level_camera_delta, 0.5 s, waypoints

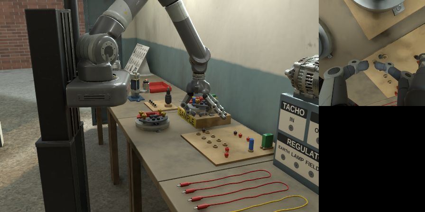R 176 464 1366, -1 100 -3, 96 0 -26, 13, tips 0 -20 158, 30 124 157, 0 17 160, -30 125 157. Base. Camera 1353, 0 29 96, 100 1 0

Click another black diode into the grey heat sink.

R665517448503505499499t500500500i500500500m500499500r500499501 B500500500
